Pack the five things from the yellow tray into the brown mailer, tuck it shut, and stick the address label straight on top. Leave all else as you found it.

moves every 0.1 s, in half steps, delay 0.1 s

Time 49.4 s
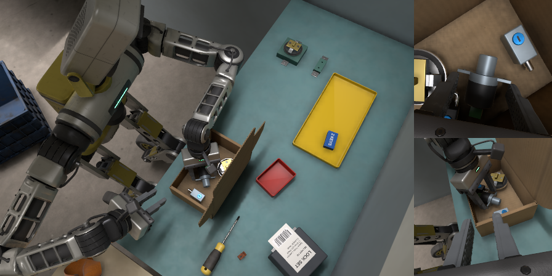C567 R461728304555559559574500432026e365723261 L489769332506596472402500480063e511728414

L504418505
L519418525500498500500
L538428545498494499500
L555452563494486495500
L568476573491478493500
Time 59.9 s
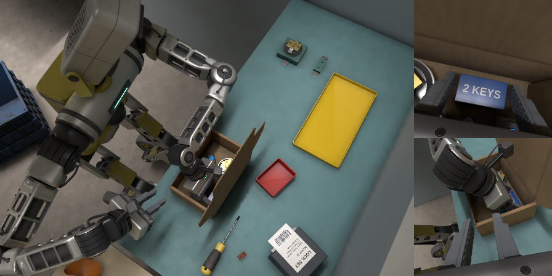C567 R461728304555559559574500432026e365723261 L501772316548582469445500416071e505730399

L500446500
L496418502
L492402504
L489408507
L488428509
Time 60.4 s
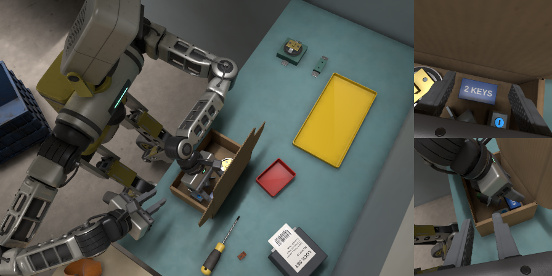C567 R461728304555559559574500432026e365723261 L501756316548582468445500416071e506722398

L491460505
L496486502
hold
hold
B495500497
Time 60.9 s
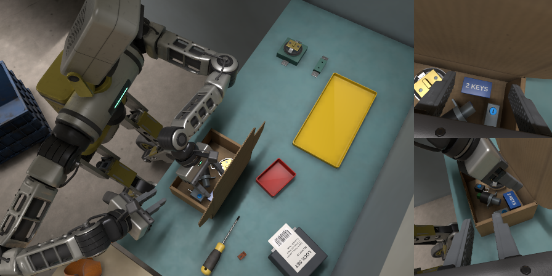C567 R461728304555559559574500432026e365723261 L499746318548582468445500416071e506717397

B483500488
B468501476
R494498501 B455501467
L496498499 B448502462
B450502463
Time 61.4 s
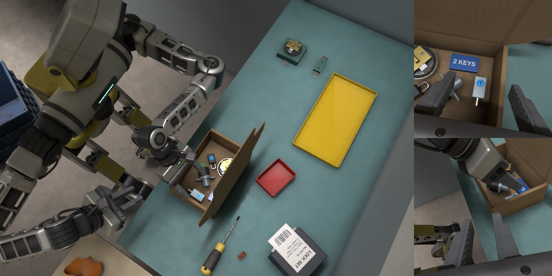C567 R441728307559559555568500427026e346723269 L480747317546582465439500421071e495717396

B459501469
B473500480
hold
L504502501
R506502499
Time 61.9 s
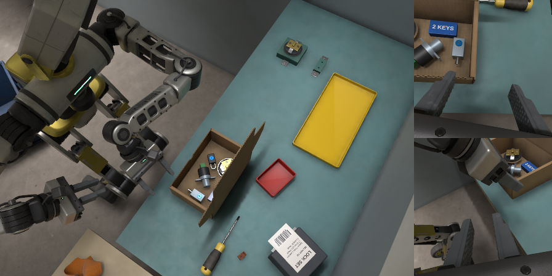C567 R421728311564559550562499422026e319723284 L460746318543582461433500426071e479717396

hold
hold
hold
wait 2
Re507514498
Re510524497
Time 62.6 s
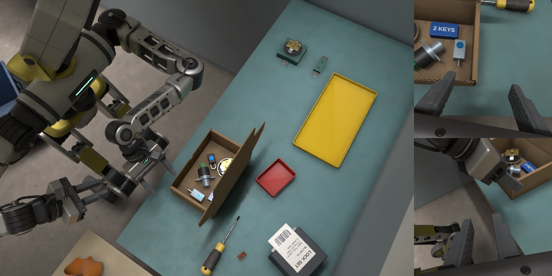C567 R422728311563559550562500422026e320722283 L461746318543582461433500426071e480717396

Re512528497
Re514532498
Re520538498
Re524544498
Re528548499
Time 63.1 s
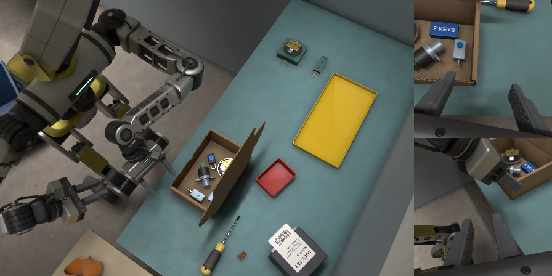C567 R422728311563559550562500422026e324730283 L461746318543582461433500426071e480717396

Re526538500
hold
hold
hold
R512498494500498500496 L519492512498508499497
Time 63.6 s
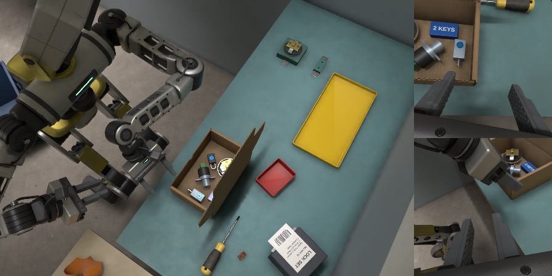C567 R422728311563559550562500422026e328738283 L461746318543582461433500426071e480717396

R527496485499498502500e511464483 L539482525498518499500
R542494479498498503500e528466476 L556472539497526500497
R549494472498498503500e557494476 L561466545496530499500
R557494469498498503500e583516478 L565460553496534499497
R563492468495496504500 L567456557496536499500
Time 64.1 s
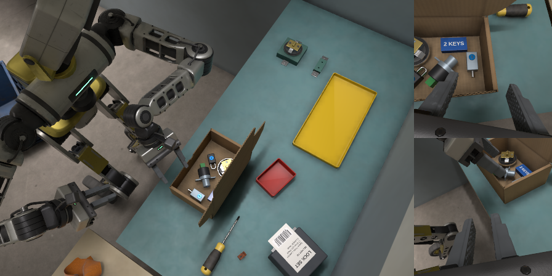C567 R429727307561560551564500423022e335733278 L471741326536580453421499439065e488716411

R566492467495496504500 L569452558496536499497
R566492467495496504500 L567452560496538499500
R566492467496496505500 L569454558496538499497
R566492467496496505500 L571458558496536499500
R565492465496496502500 L577464554496536499497
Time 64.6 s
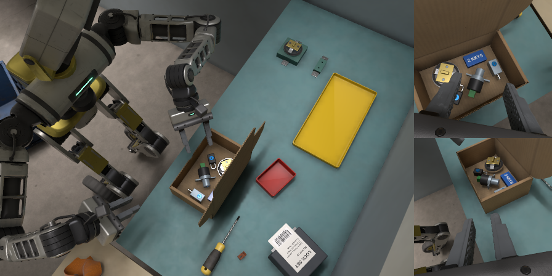C567 R447725298557565551567500426022e360735275 L490728342518578440405498469056e494716438

R564490463496496502500 L579470551496538499500
R564488463495496504500 L583476549497538498497
R564490463496496505500 L586482549497538498500
R564490463498498503500 L588488546494538498497
R565492465496498502500 L591494543494536498500
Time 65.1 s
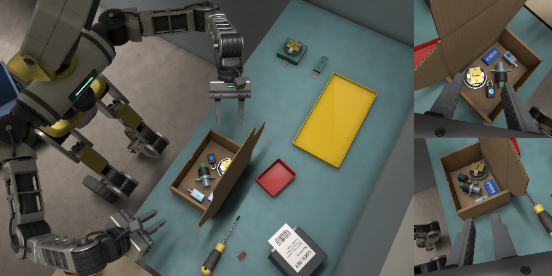C567 R464722288552568551570500429022e381728277 L511721356496575434400497503050e493717450

R559494470496496502500 L586498536497534498497
R550496475496498502500 L578500530497532498500
R540500481496500502500 L567506522497528498497
R534504489499498502500 L555512515497522498500
R524506496499498502500 L538514507500514497497
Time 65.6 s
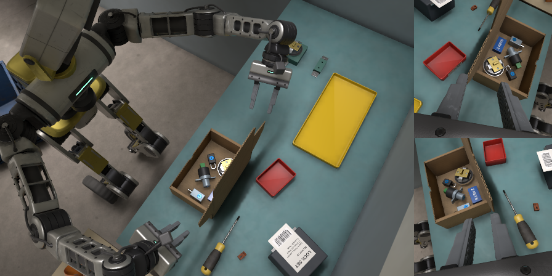C567 R479721281548571551572500431022e396717282 L533720365476572435406499533041e494712439

R511504499 L519510502501506498500
L504502501501502498497
L500500500
L500500500500500500497
hold
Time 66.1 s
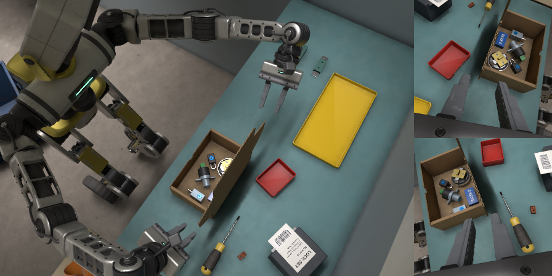C567 R482722281547572551573500432022e400714284 L538722366472572436408500540035e493708432

L500500500500500500497
hold
L501500498500500500497
hold
L500500500500500500497
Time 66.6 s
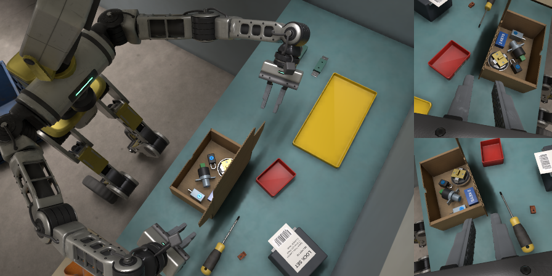C567 R482722280547572551573500432022e400715284 L538722366472572436408500540026e493708432

R505508506 L496506495
R513518513 L494518485
R518528519 L491528475
R523532523 L488534470
R521532522 L486530472
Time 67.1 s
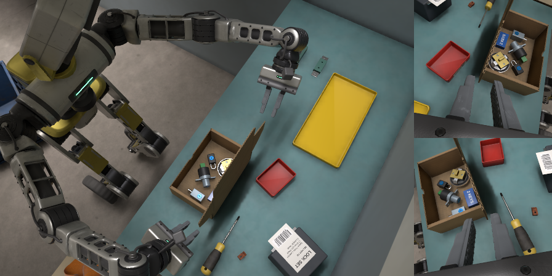C567 R484725283547572551573500432022e400717285 L537725363472572436408500540023e494710432

R518526519 L490526477500498500500
R511516511 L494516485
R504506505
hold
R500500500 L500500500
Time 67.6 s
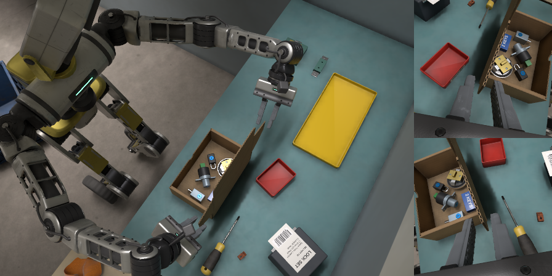C567 R488731287547572551573500432022e402720286 L535731358473572436408500539023e494715432

hold
hold
R500500500500500500497 L498500499500500500497
hold
R500500500500500500497 L500500500500500500497
hold
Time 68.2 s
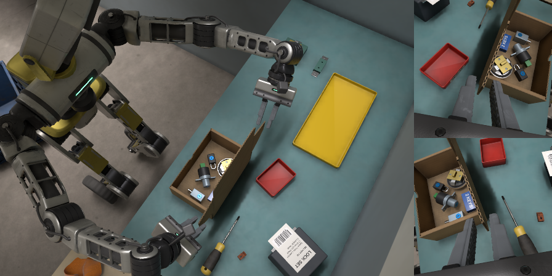C567 R488731287547572551573500432019e402720286 L534731357473572436408500539020e494715432

R500500500500500500497 L502500501500500500497
L500500500
R500500500500500500497 L500500500500500500497
hold
R500500500500500500497 L500500500500500500497
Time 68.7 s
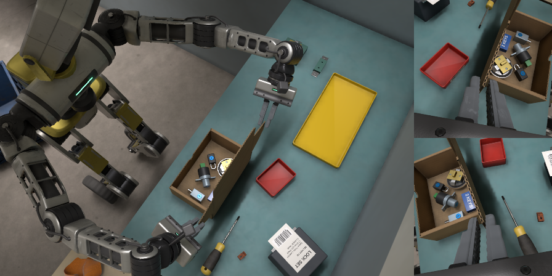C567 R488731287547572551573500432010e402720286 L535731358473572436408500539011e494715432

hold
R500500500500500500497 L500500500500500500497
hold
R500500500500502500500 L500500500
R496500505500510500500 L496500502500490500500
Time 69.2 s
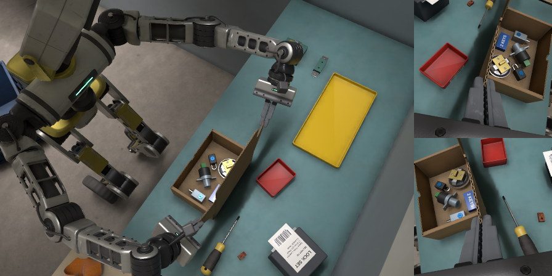C567 R488731287547572551573500432002e402720286 L534731358472572436408500540002e494715432

R493500509498520499500 L489500504501480498500
R488500516498530499507 L481500505501472498507
R484500521500536500500 L476500504500468500500
R484500523500538500500 L474500505500464500500
R486500525500536500500 L472500504500464500500
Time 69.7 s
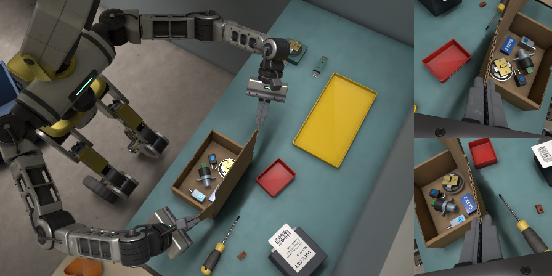C567 R485731290557572540558500418002e393727282 L531731359485572432402500521002e494720444

R488500526500536500500e475520493 L473500502500466500500
R490500525500536500500 L474500500500466500500
R493500525502536501500 L474500498502464501500
R494500524502536501500 L475500496502464501500
R496500525500538500500 L476500494502466501500
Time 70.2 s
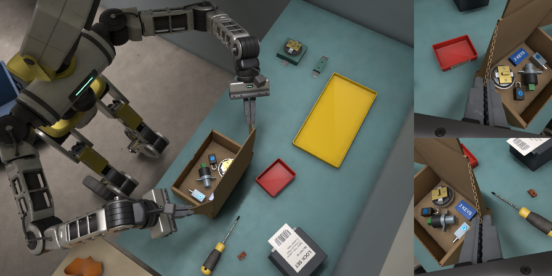C567 R482731296568572518526500403002e386732279 L525731360510572431401500487002e492722457

R497500523499538502500 L478500496500466500500
R497500523500536503500 L476502494500466500500
R497502523502536501500 L478502493502466501500
R497502523500536500500 L478502493502466501500
R496504525499536502500 L478504493502466501500
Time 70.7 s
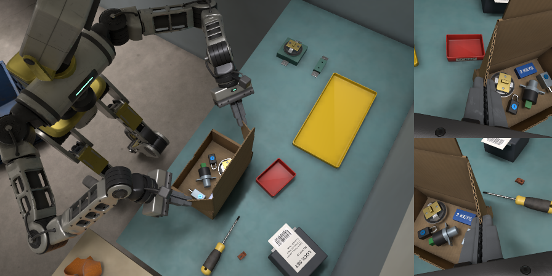C567 R481731301569572493491500400002e388731280 L519731358532572438411501455002e492721458

R498506526500538503500 L476506494502464501500
R496510528502538501500 L476508494502464501500
R492514529500536500500 L475510493502464501500
R488522531500534497500e527484514 L472514494500464500500
R480538532497530490500e509482502 L468522498497466500500
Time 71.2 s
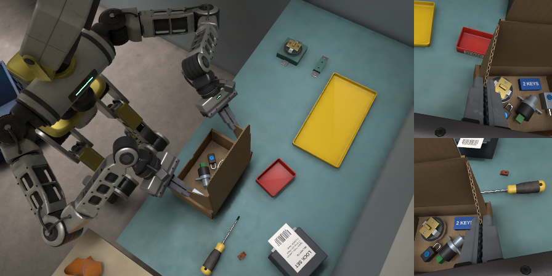C567 R480733308564570469457499410002e398731285 L513733357551571452431501428003e493720450

R473552532493522482500e492488491 L464532505494470498500
R470562525489510479507e478498486 L463544512492482497507
R472562519486500479500e475498486 L467552517494492495500
R480552512488496483500e480494490 L474550518496500492500
R487538507491496488500e486490489 L479542514498502493500
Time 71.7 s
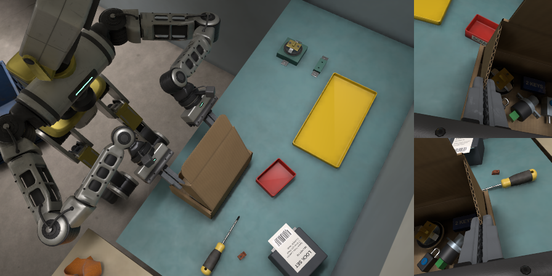C567 R474743315570553452443501418003e396727283 L503742359562567460447498415003e493725446

R493520502496498495500 L488524509500502497500
L495512504
hold
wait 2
L497504500503500502514
hold
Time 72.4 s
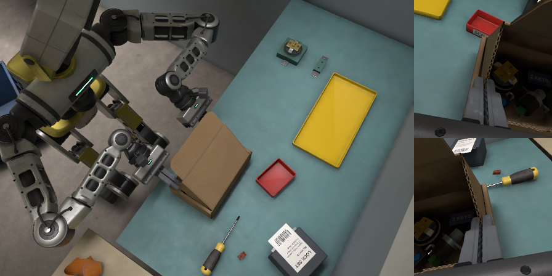C567 R472748316574547451444501417002e394726282 L501747361565563458446498416003e492729449

hold
hold
L503500500
L498498503502504501500
L487496510503512502500
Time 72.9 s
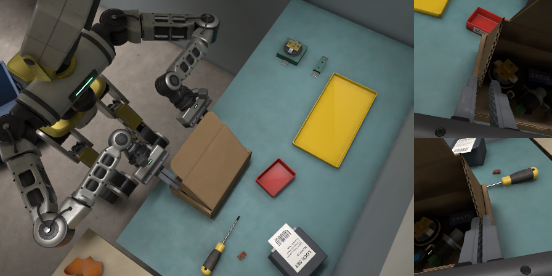C567 R472748316573547451444501417002e394726282 L501748361564564458446499416017e492729449

L481492518505522504500
L482490524506528505500
L492490529508532506500
L507494533506534505500
L516492535506536505500
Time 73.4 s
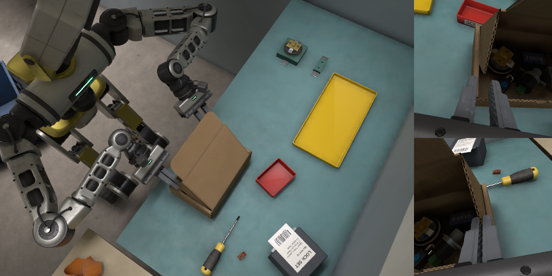C567 R472748316574547451444501417002e394726282 L497746366552569450430501428017e490726460

L519488535506536505500
L518468532504532505500
L513440525502524504500
L507416513502516501500e499464507
L500404503
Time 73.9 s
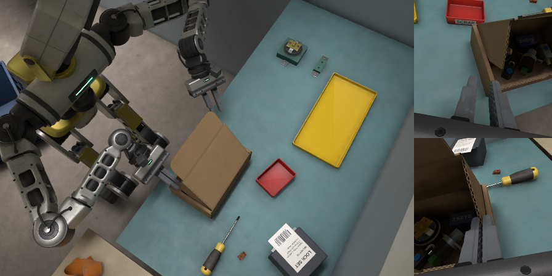C567 R472748316573547451444501417002e394726282 L501738375533573440412500452017e484720476

L496402489
L491404473500498500500
L486422449500496500500
L479446426
L476470408
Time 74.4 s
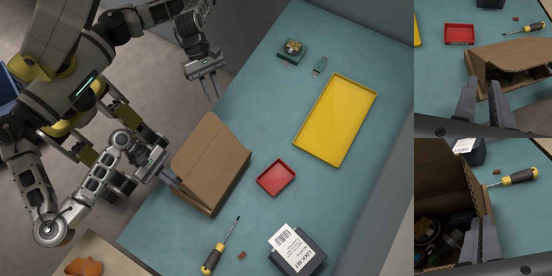C567 R472748316573547451444501417002e394726282 L499713369532573439411500453017e490710464

L473486401500498500500
L472498402
L470506408
L466518430
L462536461
